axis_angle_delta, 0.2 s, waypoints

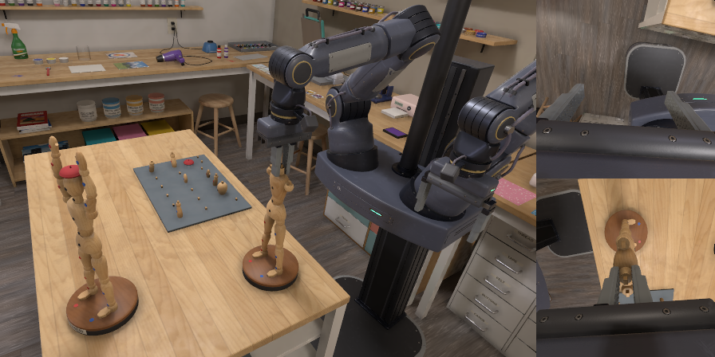R 459 -28 308, 0 0 -100, 100 -10 0, 16. L 240 256 265, 0 0 -100, 0 -100 0, 110. Base. Camera 923 499 707, -54 -66 -52, -80 60 7

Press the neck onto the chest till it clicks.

right position: 0.1 0.0 -0.2; rotation: 0.81 -0.59 0.07 0.1; gripper: 2.9
left position: 0.0 0.0 0.0; rotation: 0.82 -0.57 -0.01 0.1
base: 0.0 0.0 0.0
